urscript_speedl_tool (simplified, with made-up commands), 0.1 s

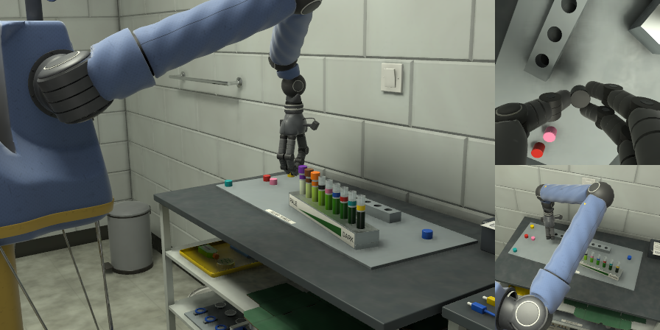R 140 432 1839, 0 100 0, -60 0 -80, 12, tips 0 -18 176, 15 19 178, -15 14 177. Camera 523, -1 22 97, 100 3 0

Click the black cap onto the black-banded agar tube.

speedl(in_tool([0.134, 0.123, -0.131, 0.00, 0.00, 0.00]), a=5)
rq_move(255)
set_thumb([0.000, 0.020, -0.003])
set_index([0.000, -0.019, -0.006])
set_middle([0.000, -0.010, -0.005])
